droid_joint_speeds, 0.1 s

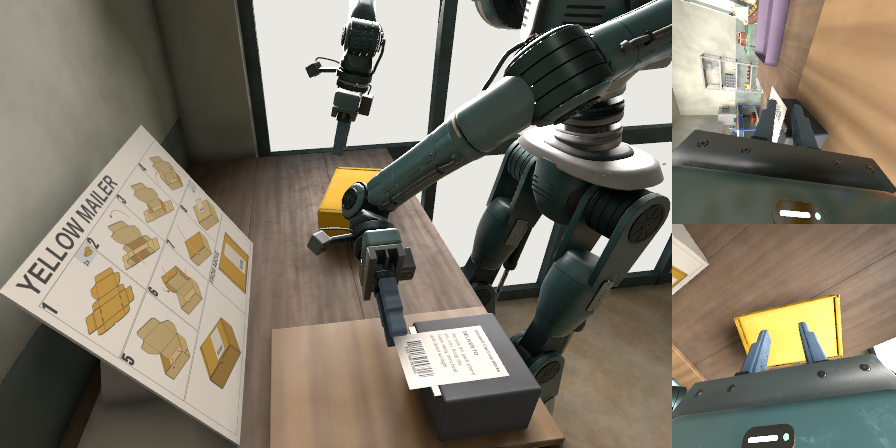R joints 107 28 -125 105 -95 62 103, 473 -138 984, 19 -8 -98, -45 -89 -1, 40. L joints 79 9 -134 59 -123 100 55, 543 310 911, 16 93 -34, -6 -34 -94, 22. Torso joints 487. Base. Camera 709 635 1296, -23 -81 -53, -96 29 -3

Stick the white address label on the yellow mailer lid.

[0.00, 0.00, 0.00, 0.00, 0.00, 0.00, 0.00, 0.63, -0.01, -0.01, -0.01, -0.01, 0.01, 0.00, 0.00, 0.85, 0.000, 0.000, 0.000, 0.00]
